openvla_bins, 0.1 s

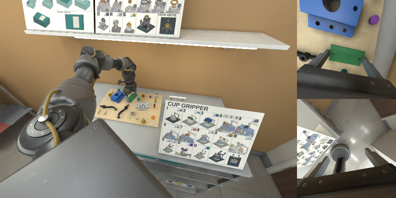R 538 139 226, 0 72 69, 72 48 -50, 110. L -138 -17 899, 0 72 69, 45 -62 64, 100. Base. Head 44 44. Camera 633, 0 -72 -70

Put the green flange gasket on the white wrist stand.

128 128 128 128 128 128 255 128 128 128 128 128 128 206 128 128 128 128 128
